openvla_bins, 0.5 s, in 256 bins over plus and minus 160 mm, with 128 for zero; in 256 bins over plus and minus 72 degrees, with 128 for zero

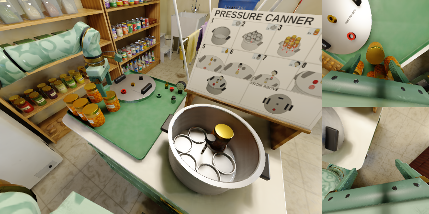R 435 170 218, -1 69 72, 100 -5 6, 110. L -250 -88 554, 0 70 72, 2 72 -70, 82. Base. Head 21 46. Camera 475, 0 -70 -72

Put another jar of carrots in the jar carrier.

128 128 128 128 128 128 255 127 150 152 128 128 128 190 128 128 128 128 128
